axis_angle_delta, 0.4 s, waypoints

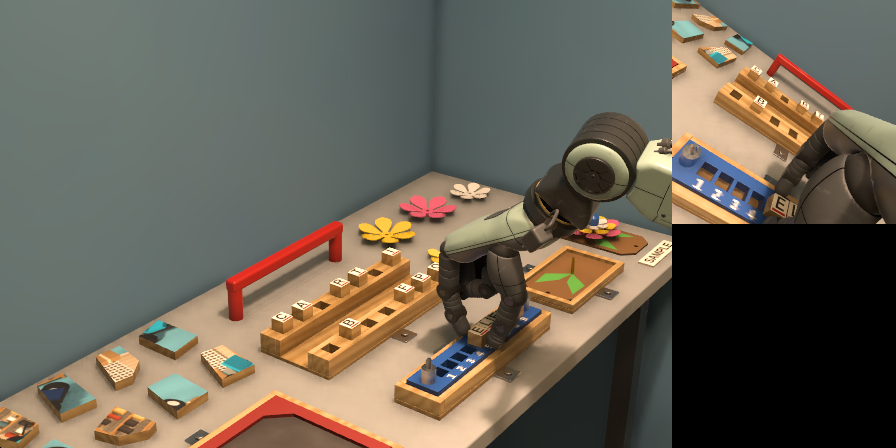R 486 171 47, 0 0 -100, 99 15 0, 12, tips 19 34 148, 22 76 150, 8 54 76, -13 51 67. Camera -258 982 670, 71 -57 -41, -63 -77 0

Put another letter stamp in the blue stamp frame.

position: 0.5 0.5 2.2; gripper: 1.3; thumb: 0.0 0.0 0.0; index: -0.1 0.2 0.0; middle: 0.0 -0.1 1.0; ring: 0.0 -0.2 1.0
